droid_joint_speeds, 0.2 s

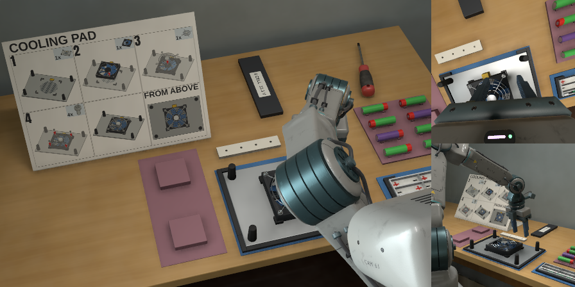R joints -71 45 -64 106 52 49 158, 546 212 88, 21 1 -98, 10 -100 1, 60. Torso joints 453. Base. Camera -353 355 1181, 64 5 -77, 7 -100 -1

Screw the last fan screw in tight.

[-0.43, -0.31, -0.19, 0.46, 0.19, -0.79, -0.18, 0.46, 0.000, 0.000, 0.000, 0.00]
